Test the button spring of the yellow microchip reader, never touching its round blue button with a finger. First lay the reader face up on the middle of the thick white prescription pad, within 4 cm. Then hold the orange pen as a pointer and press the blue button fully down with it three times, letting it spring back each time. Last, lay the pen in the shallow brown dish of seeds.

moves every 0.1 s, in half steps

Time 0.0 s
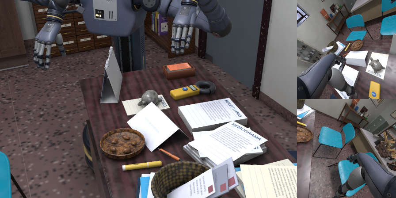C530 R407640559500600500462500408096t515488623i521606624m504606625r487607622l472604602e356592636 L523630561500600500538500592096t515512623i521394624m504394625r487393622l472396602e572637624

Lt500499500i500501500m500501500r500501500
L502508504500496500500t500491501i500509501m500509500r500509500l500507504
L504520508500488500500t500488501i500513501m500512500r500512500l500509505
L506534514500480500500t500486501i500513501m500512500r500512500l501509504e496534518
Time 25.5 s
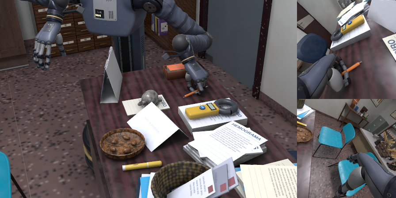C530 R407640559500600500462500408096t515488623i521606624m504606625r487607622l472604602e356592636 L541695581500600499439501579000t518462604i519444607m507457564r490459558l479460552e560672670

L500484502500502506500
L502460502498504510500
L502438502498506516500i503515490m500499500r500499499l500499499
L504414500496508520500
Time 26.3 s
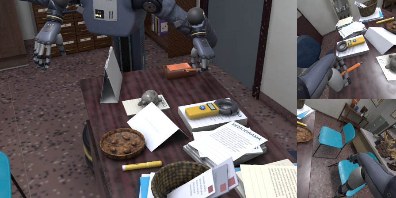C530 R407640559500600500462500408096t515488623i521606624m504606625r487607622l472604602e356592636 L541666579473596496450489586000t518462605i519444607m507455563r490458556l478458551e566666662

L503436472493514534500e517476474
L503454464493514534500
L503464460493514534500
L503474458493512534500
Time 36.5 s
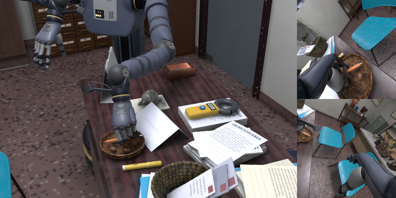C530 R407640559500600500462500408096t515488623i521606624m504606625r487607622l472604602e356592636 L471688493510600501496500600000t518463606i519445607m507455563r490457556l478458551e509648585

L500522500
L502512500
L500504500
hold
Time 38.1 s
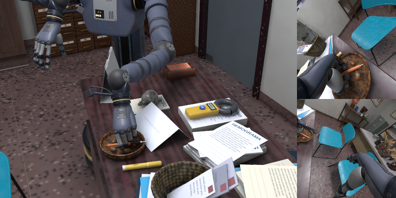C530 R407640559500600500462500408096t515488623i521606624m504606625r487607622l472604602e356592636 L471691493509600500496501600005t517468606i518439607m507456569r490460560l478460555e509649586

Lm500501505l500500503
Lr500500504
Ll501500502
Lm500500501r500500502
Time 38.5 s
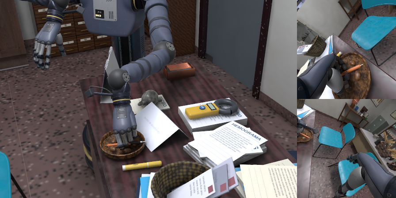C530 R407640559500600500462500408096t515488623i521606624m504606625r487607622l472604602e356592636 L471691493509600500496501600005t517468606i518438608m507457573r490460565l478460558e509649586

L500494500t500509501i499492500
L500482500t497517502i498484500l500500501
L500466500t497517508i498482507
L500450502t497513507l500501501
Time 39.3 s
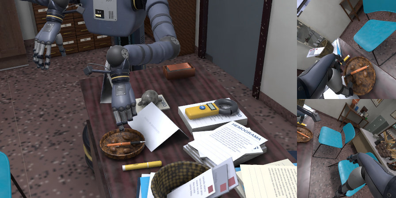C530 R407640559500600500462500408096t515488623i521606624m504606625r487607622l472604602e356592636 L472670498510599500496501600039t515490615i515416616m507457574r490459566l478461559e514643584

L511442554
L511456554
L509468546
L505478532
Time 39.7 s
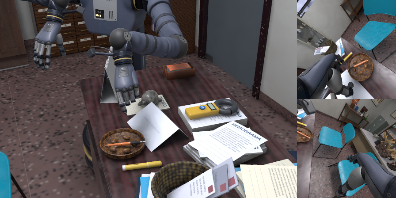C530 R408640559500600500462500408096t515488623i521606624m504606625r487607622l472604602e356592636 L474661509510599500496501600039t515491616i515416616m507457574r490459566l478461559e522643586

L502488518
L500496508
L500498502
hold
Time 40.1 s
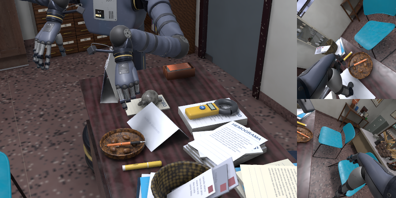C530 R407640559500600500462500408096t515488623i521606624m504606625r487607622l472604602e356592636 L475660510510599500496500600039t515491616i515416616m507457574r490459566l478461559e523643586

hold
hold
hold
hold
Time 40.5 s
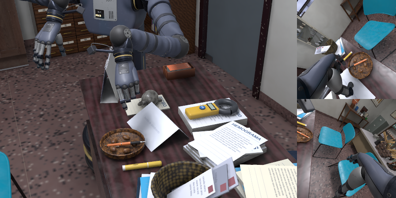C530 R407640559500600500462500408096t515488623i521606624m504606625r487607622l472604602e356592636 L475660510510599500496500600039t515491616i515416616m507457574r490459566l478461559e523643586

hold
hold
hold
hold
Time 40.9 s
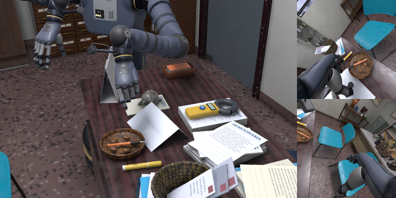C530 R407640559500600500462500408096t515488623i521606624m504606625r487607622l472604602e356592636 L475660510510599500496500600039t515491616i515416616m507457574r490459566l478461559e523643586

done
